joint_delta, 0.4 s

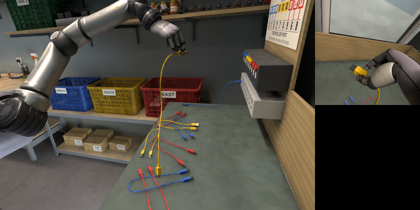R joints 132 -7 -92 74 32 -64 60, 391 -544 449, 32 -27 -91, -55 -83 6, 4, tips 14 27 104, 13 50 104, 6 38 52, -8 36 46. Torso joints 736. Base. Camera -171 -757 521, 81 45 -39, 45 -89 -7

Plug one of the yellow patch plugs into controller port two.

R500500500499500500500496t500510497i502490497r500500500 B500500500
